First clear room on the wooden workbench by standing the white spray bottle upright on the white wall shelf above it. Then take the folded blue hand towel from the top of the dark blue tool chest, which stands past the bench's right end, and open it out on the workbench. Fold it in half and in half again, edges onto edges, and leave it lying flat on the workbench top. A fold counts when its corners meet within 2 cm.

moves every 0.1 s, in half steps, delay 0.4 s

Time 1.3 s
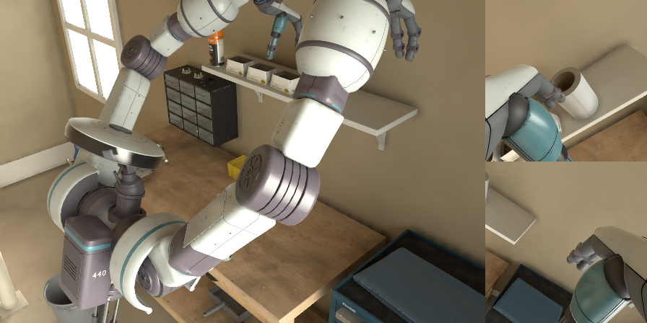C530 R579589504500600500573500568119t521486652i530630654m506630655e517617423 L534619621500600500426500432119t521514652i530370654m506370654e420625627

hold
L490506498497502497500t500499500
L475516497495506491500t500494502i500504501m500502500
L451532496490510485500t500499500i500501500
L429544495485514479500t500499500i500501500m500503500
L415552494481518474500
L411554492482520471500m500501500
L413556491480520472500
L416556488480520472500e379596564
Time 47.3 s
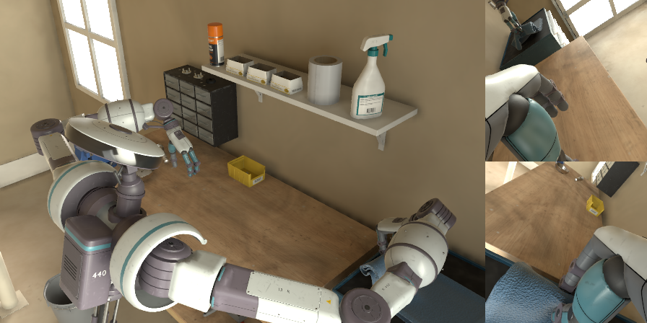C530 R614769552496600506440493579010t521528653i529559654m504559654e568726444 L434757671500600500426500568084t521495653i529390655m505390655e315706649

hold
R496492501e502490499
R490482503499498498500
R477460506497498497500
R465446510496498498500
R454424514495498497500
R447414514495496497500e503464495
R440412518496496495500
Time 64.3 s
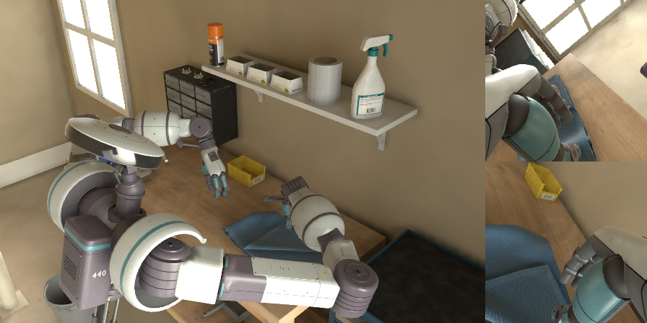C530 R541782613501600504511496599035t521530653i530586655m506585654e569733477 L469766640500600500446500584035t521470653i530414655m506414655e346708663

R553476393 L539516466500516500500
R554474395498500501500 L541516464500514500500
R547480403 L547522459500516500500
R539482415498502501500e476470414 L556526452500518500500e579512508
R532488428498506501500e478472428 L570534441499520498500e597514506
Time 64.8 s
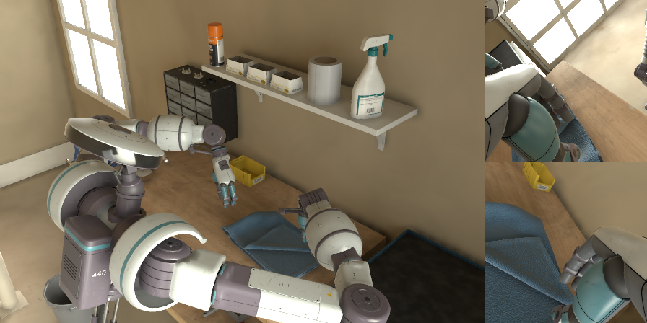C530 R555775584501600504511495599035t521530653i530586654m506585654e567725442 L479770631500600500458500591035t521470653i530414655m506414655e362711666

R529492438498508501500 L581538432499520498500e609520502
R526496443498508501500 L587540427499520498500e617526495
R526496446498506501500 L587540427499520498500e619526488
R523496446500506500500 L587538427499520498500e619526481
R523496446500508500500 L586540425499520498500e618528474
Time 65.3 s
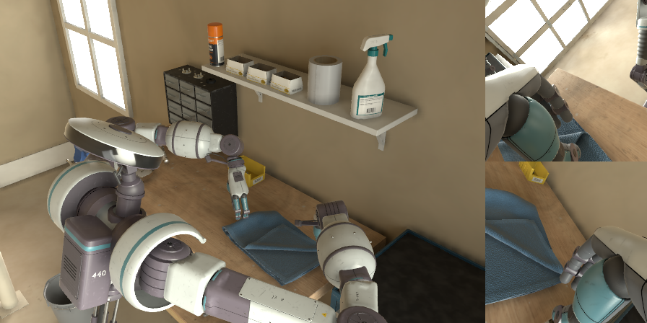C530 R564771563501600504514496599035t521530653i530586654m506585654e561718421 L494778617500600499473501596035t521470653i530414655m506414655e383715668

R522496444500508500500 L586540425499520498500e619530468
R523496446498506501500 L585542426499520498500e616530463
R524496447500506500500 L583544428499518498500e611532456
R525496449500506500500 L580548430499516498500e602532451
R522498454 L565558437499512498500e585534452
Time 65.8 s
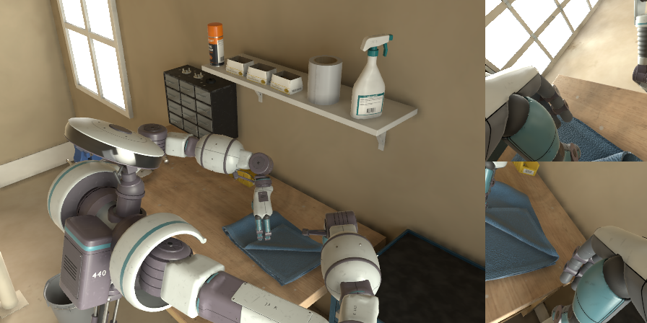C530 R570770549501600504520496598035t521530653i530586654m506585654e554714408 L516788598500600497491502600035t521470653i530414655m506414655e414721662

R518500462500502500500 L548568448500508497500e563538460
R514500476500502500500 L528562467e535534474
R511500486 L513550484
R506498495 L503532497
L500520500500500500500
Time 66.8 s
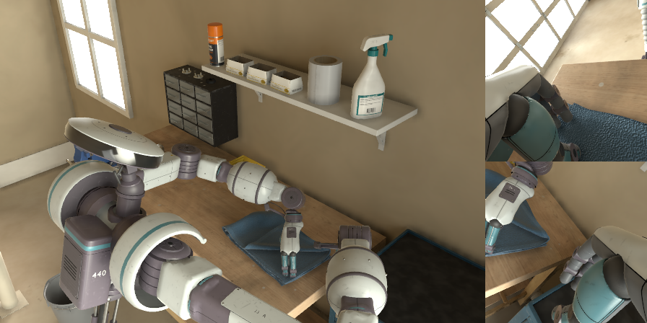C530 R577769535501600504525496597035t521530653i530586654m506585654e547710396 L536809579500600497504503600035t521470653i530414655m506414655e440735648

L497504503
L494508502
hold
hold
hold
L500504500t500496500i500503500m500504500
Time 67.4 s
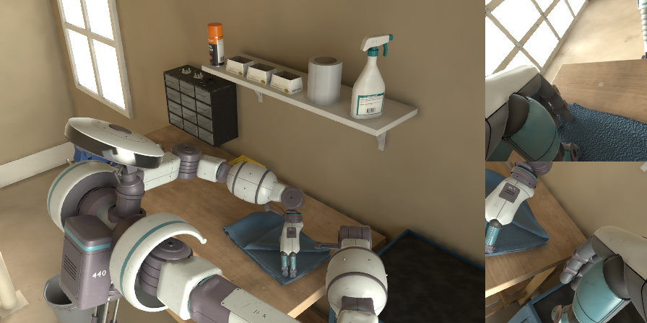C530 R577769534501600504525496597035t521530653i530586654m506585654e546710396 L535809580500600497504503600035t521470653i530414655m506414655e440735648

Lt500495500i500505500m500505500
Lt500495500m500505500
Lt500495500i500505500m500505500
Lt500495500i500505500m500505500
Lt501494500i500505500m500505500
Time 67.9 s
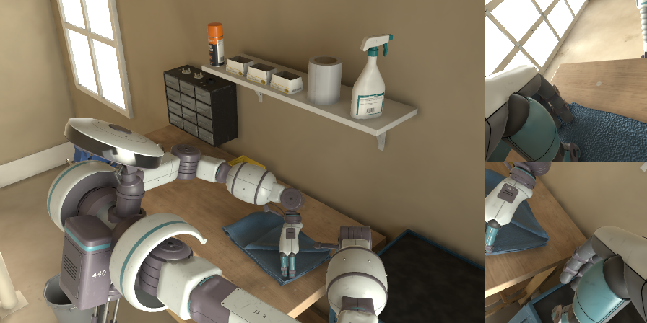C530 R577769534501600504525496597035t521530653i530586654m506585654e546710396 L535810580500600497504503600031t521468653i530416655m506417655e440735648

Lt501494500i500506500m500505500
Lt500493500i500506500m500506500
Lt500493499i500506500m500506500
Lt500492499i500506500m500506500
Lt500492499i500507499m500506499
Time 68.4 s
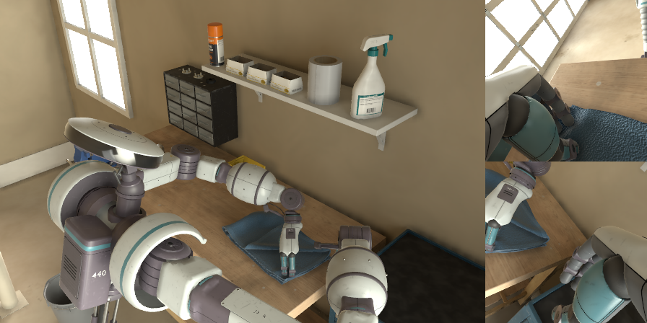C530 R577769534501600504525496597035t521530653i530586654m506585654e546710396 L535810580500600497504503600020t521463654i530423655m506423655e440735648

Li500507499m500506499
Lt500493499i500507499m500506499
Lt500498499m500506500
Li500507499m500506500
Lt501491497i500505498m501502498
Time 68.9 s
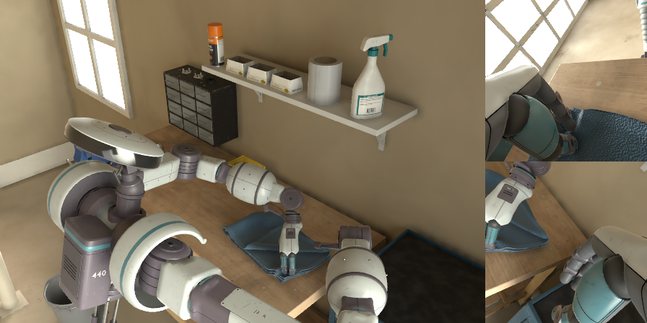C530 R577769534501600504525496597035t521530653i530586654m506585654e546710396 L535810580500600497504503600005t521457654i530432655m505432655e440735648

Lt502477493i499513495m501505496
Lt504465487i499520491m501509495
Lt504463484i498523489m501510495
L500502500
Lt506464484m501509495
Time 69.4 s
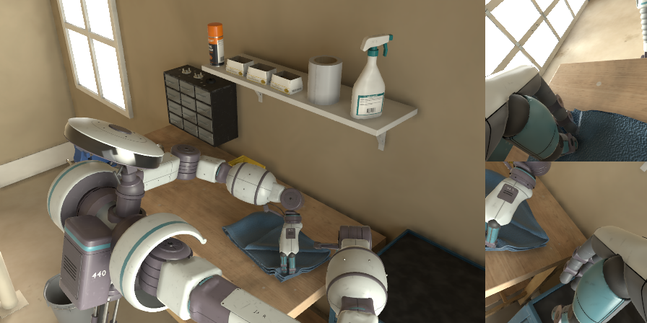C530 R577769534501600504525496597035t521530653i530586654m506585654e546710396 L535810580500600497504503600000t522456654i530435655m506436654e440735648

hold
hold
hold
hold
hold
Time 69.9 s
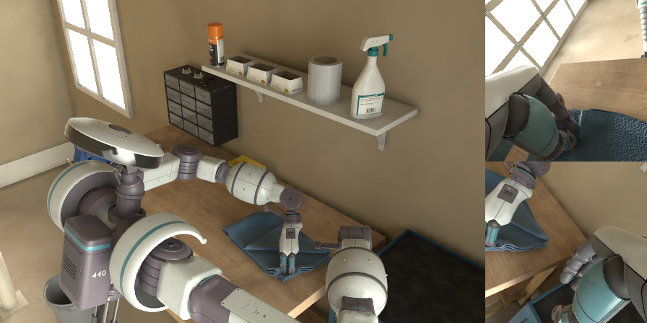C530 R577769534501600504525496597035t521530653i530586654m506585654e546710396 L535810580500600497504503600000t521453653i533436655m506438653e440735648

hold
L500492500
L500478503
L498452510e492472512
L492434519e488460517
L490430526e484460518
L492444525e484472515
L496468514e491484508
L498488507
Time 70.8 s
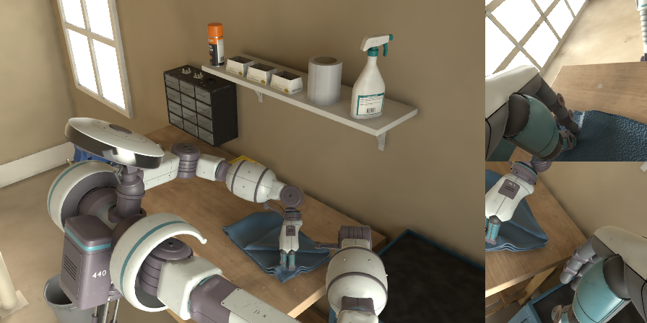C530 R577769534501600504525496597035t521530653i530586654m506585654e546710396 L535804581500600497504503600000t521453653i533436655m506438653e438731650

L500500500
hold
hold
hold
hold
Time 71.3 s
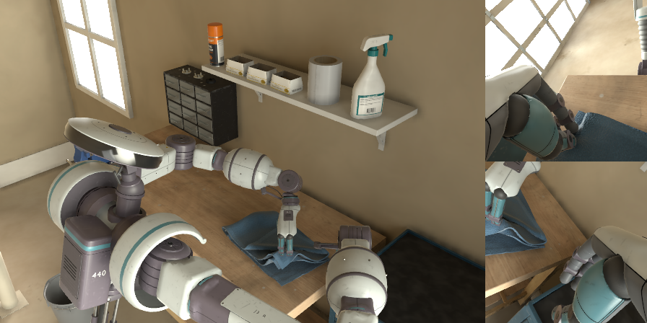C530 R577769534501600504525496597035t521530653i530586654m506585654e546710396 L533794585500600497504503600000t521453653i533436655m506438653e436727652

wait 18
R491504508500494500500t500497500i500503500m500503500 L500498510497498500500
R478508518500486500500t500494500i500506500m500507500 L499494521492496499500
R461514529500476500500t500491500i500509500m500510500 L496490539484494500500
R449518539500468500500t500491500i500508500m500509500 L496486552479494499500
R441522545498464501500t500494500 L498484561476492499500
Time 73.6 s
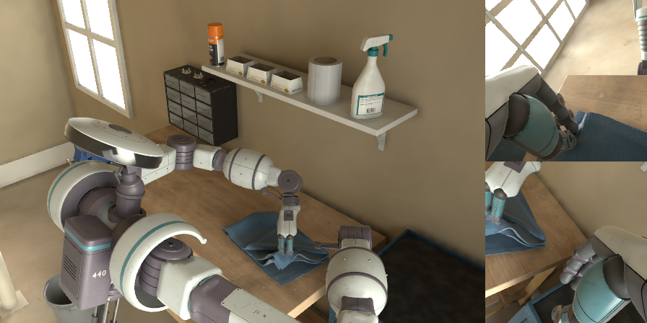C530 R577769534501600504525496597035t521530653i530586654m506585654e546710396 L533795585500600497504503600000t521453653i533436655m506438653e436727652

R439524549498462501500 L498486558476492499500e471520508
R438528550500462500500 L497488551480492501500e477514506
R436536552500462500500 L497494544483494501500t505466485e483514504
R430546554500462500500 L497500531487496500500
R427552556498462501500 L499504527490496500500
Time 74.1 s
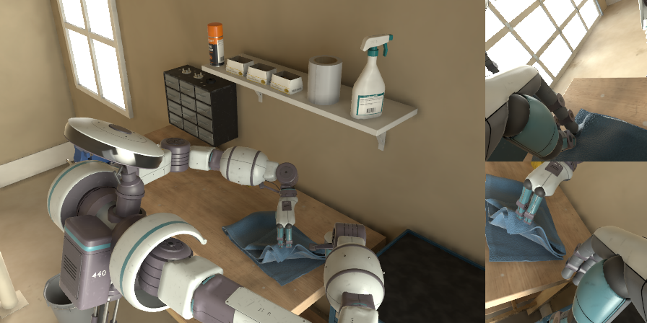C530 R566773543500600503500497600057t521519653i530596654m506597654e552715405 L533791595501598481499519598000t520452653i533436655m506438653e428732654

R427556559500460500500e532538577 L499506521493498501500
R427556559501462502500e528538583 L499506521493498501500
R427556559501462502500 L498506520493498498500
R427554559500464500500 L499502521493496498500
R433562557500470500500 L498506517494498499500
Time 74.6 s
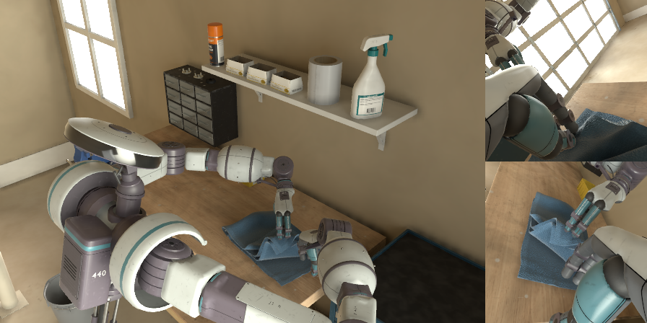C530 R550782555499600503470497595058t521519653i530597654m506597654e559721418 L532790604502595469494531595000t520452653i533436655m506438653e425735655

R440566553500478500500 L499504511
R461556541500488500500 L499502506498500501500
R476542527e502520537
R490520513
hold
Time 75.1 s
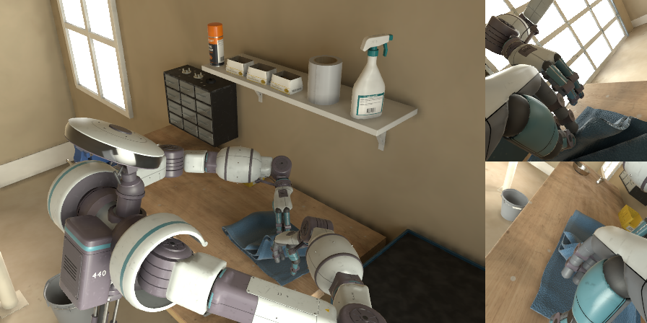C530 R532797570498600502442497581058t521519653i530597654m506597654e565733439 L532791608503593463493537593000t520452653i533436655m506438653e424738655

R500500500
hold
hold
R500500500
hold
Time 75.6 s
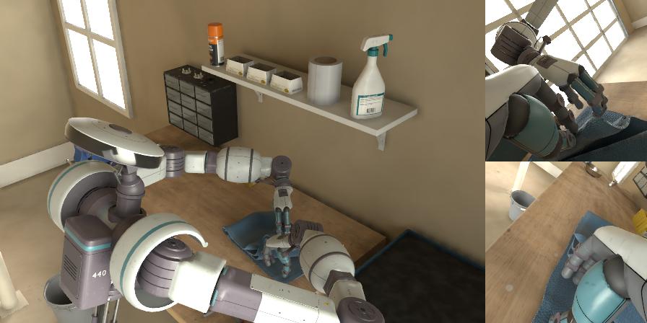C530 R527806577498600502438497578058t521519653i530597654m506597654e566738448 L532792609503593463492537592000t520452653i533436655m506437653e424738655

hold
hold
R499508498
R497518497 L500500500
R497526497
R499526498
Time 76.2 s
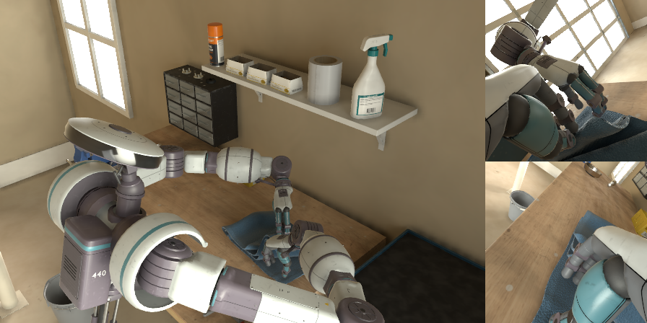C530 R527806577498600502438497578058t521519653i530597654m506597654e566738448 L532792609503593463492537592000t520452653i533436655m506437653e424738655

R500522500 L500498500
R501516502
hold
R500508500
hold
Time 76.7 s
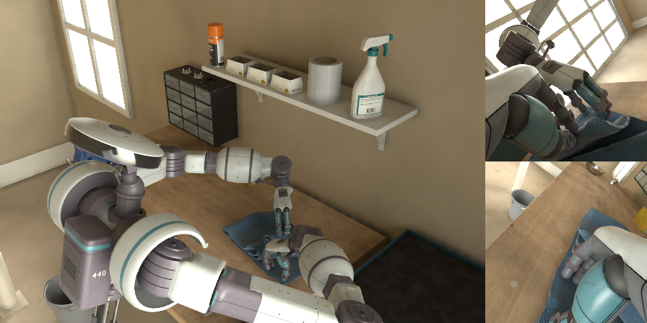C530 R526811577498600502438497578058t521519653i530597654m506597654e565740448 L532792609503593463492537592000t520452653i533436655m506437653e424738655

hold
R502506499t500503500m500499500
R502504499t500506500i500496500m500496500
hold
Ri500496500m500496500
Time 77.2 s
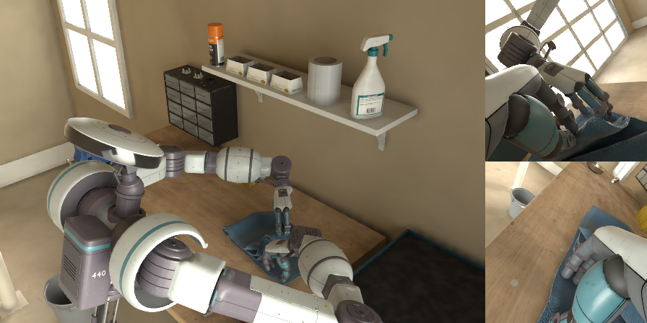C530 R526812577499600502438498578058t521519653i530597654m506597654e565740449 L532792609503593463492537592000t520452653i533436655m506437653e424738655

Rt500504500i500496500m500496500
Rt500504500i500496500m500496500
Rt500504500i500496500m500496500
Rt500504500i500496500m500496500
Rt500505500i500496500m500496500
Ri500496500m500496500
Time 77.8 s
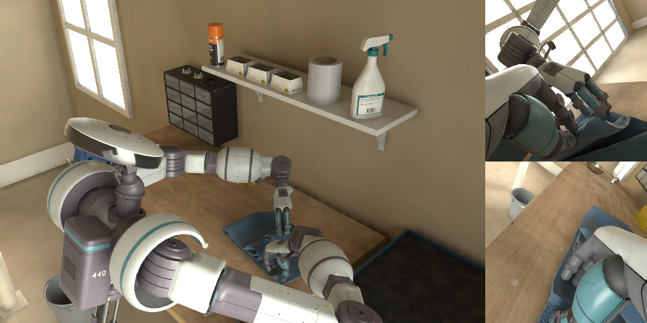C530 R526812577499600502438498578050t521522653i530592654m506592654e565740448 L532791609503593463492537592000t520452653i533436655m506437653e424738655

Rt500505500i500496500m500496500
Rt500505500i500496500m500496500
Rt501505500i500496500m500496500
Rt501506500i500496500m500496500
Rt501506500i500496500m500496500
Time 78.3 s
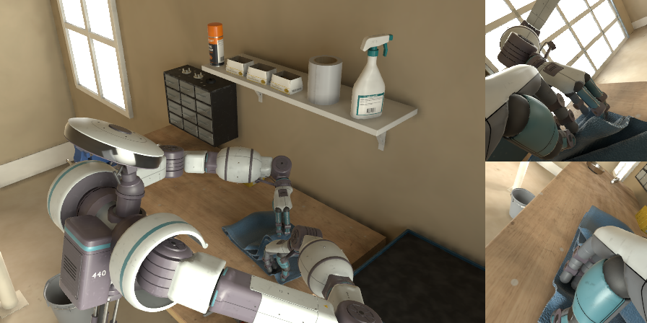C530 R526812577499600502438498578041t521525653i530587654m506586654e565740448 L532791609503593463492537592000t520452653i533436655m506437653e424738655

Rt501506500i500496500m500496500
Rt500506500i500495500m500495500
Rt500506500i500495500m500495500
Rt500507500i500495500m500495500
Rt500507500i500495500m500495500
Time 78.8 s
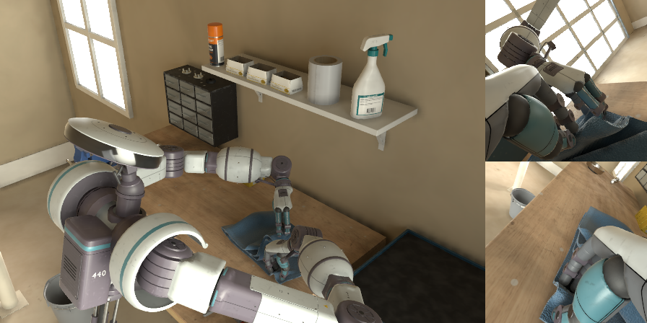C530 R526811577499600502438497578029t521531654i530581655m506580654e565740448 L532791609503593463492537592000t520452653i533436655m506437653e424738655

Rt501507500i500494500m500495500
Rt501507500i500494500m500495500
Rt501507500i500494500m500494500
Rt500507499i500493499m500494499
Rt500508499i500493499m500494499
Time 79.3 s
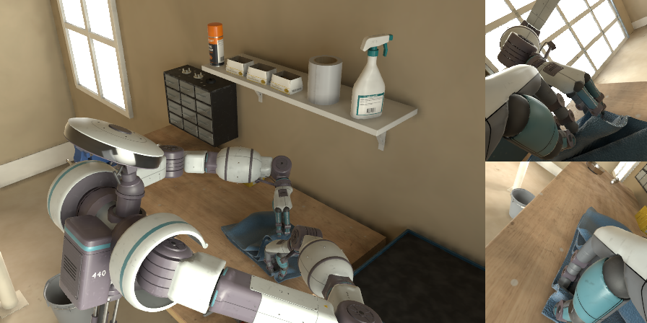C530 R526811577499600502438497578015t521538654i530574655m506573655e565740448 L532791609503593463492537592000t520452653i533436655m506437653e424738655

Rt500503499i500493499m500494499
Ri500498499m500494500
Rt501505499i500496499m500497499
Rt502517495i499489496m500496497
R502504499t503530489i499481492m501492494 L502502499
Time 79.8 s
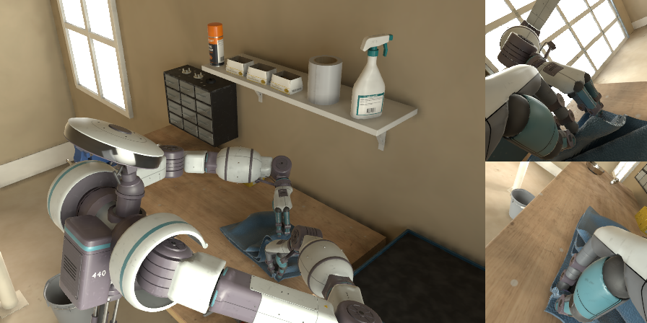C530 R526811577498600502438497578003t521544654i530568656m506567655e565740448 L532791609503593463492537592000t520452653i533436655m506437653e424738655

R500500497t505538483i499475488m501488493 L511506494502500499500
R499492493t505537484 L524514488504500499500
R498480488 L542524479506500501500e543498483
R497470484 L553532470508500501500e557498475
R496472485 L551530471508500501500e554500474
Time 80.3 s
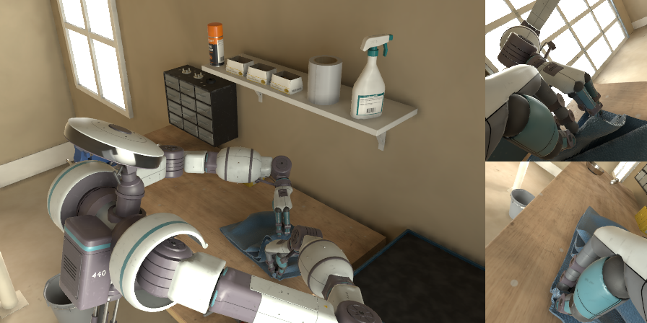C530 R526811577498600502438497578000t521545654i529567655m506565655e565740448 L532792609503593463492537592000t520452653i533436655m506437653e424738655

R497478490 L539522479507500499500
R498490494 L520514489
hold
hold
hold
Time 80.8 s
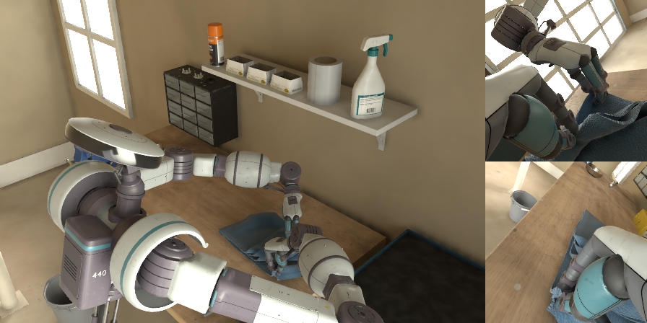C530 R526806574498600503438497578000t520546654i529567655m506565654e565738445 L542797604502594467493533594000t520452653i533436655m506438653e434739650

hold
hold
hold
hold
L498502501
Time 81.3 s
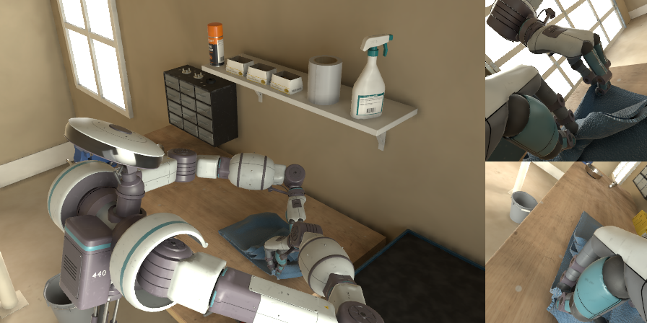C530 R525805573498600502438497578000t520546654i529567655m506565654e565737444 L544799603503595469493531595000t520452653i533436655m506438653e437739648

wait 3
Lt505470487i496519491m500507496
R499500498 Lt503487494i497505496m500496499
Lt502509500i498485501m500482501
Lt502519500i498486499m500484500
Lt503522501i499479500m500482501
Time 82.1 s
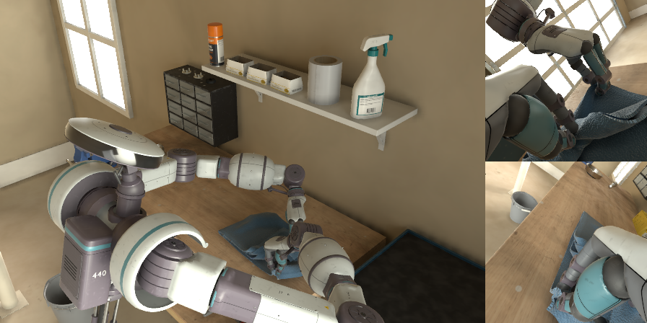C530 R525805574498600502438497578000t520546654i529567655m506565654e565737445 L544799603503595469493531595000t520452653i533436655m506438653e436739649

Lt500514501i499487500
Lt500504500i500493500m500494501
hold
Lt500499500i500501500
hold
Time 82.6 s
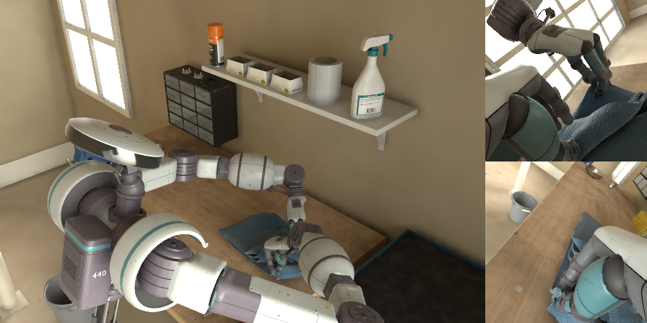C530 R525805573498600502438497578000t520546654i529567655m506565654e565737445 L544799603503595469493531595032t522469653i530417654m506417654e436739649

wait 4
L500494503503500500500
L498482510508502501500
L493468523514506501500
L489460540521508501500
L483468555524510501500e497446515
L477492573523508502500e493458513
L473516584518508503500e488476510
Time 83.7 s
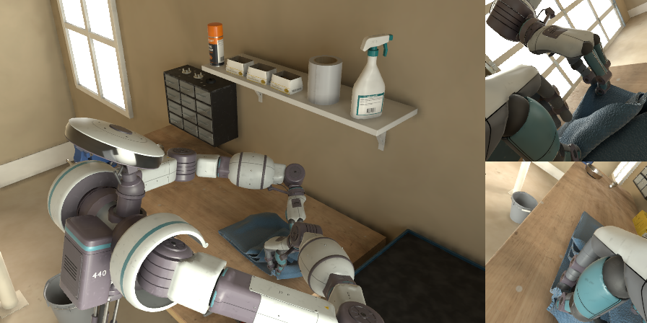C530 R525805574498600502438497578000t520546654i529567655m506565654e565737445 L544798604502596471493529595036t522471653i530414654m506414654e436738649

L472530589516508500500e486490509
L476528581514508499500e488492507
L481520562511506501500
L487512538
L495506517504502502500
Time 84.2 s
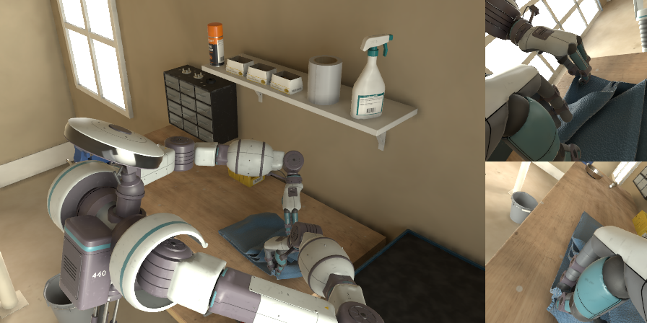C530 R525805573498600502438497578000t520546654i529567655m506565654e565737444 L539794619500599488500512599036t522471653i530414654m506414654e435728652

L498502504503500500500
hold
hold
hold
L500500500
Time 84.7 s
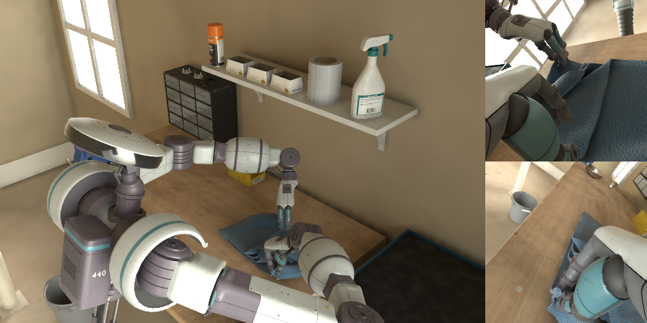C530 R525805573498600502438497578000t520546654i529567655m506565654e565737445 L535799633500600496504504600036t522471653i530414654m506414654e433727653

hold
hold
L502498499
hold
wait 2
L501514482
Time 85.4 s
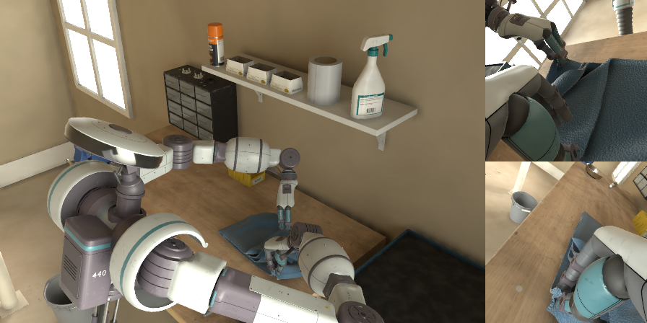C530 R525805573498600502438497578000t520546654i529567655m506565654e565737444 L535799633500600496504504600036t522471653i530414654m506414654e433727653

L502528465
L502538465
L502534480
L499528493e503510497
L500522497e502504499
L501510502
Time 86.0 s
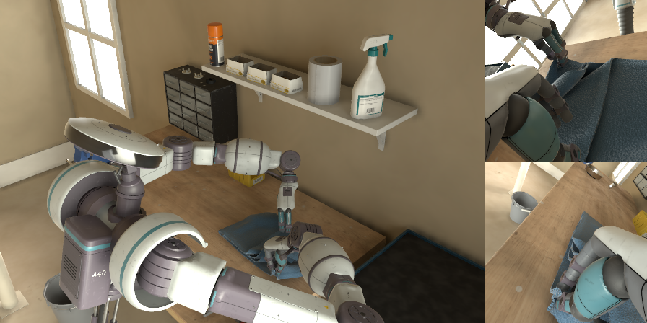C530 R525805573498600502438497578000t520546654i529567655m506565654e565737444 L535801630500600496504504600036t522471653i530414654m506414654e433729653

L500504500
hold
hold
hold
L500504500t500497500i500503500m500503500
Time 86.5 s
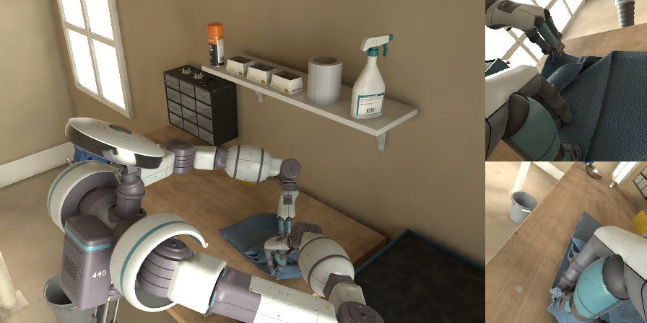C530 R525805573498600502438497578000t520546654i529567655m506565654e565737444 L536808627500600496504504600036t522471653i530414654m506414654e434731652

L500506500t500496500i500504500m500505500
Lt500496500i500504500m500505500
Lt500496500i500505500m500505500
Lt500496500i500505500m500505500
Lt500496500i500505500m500506500
Lt500496500i500505500m500506500
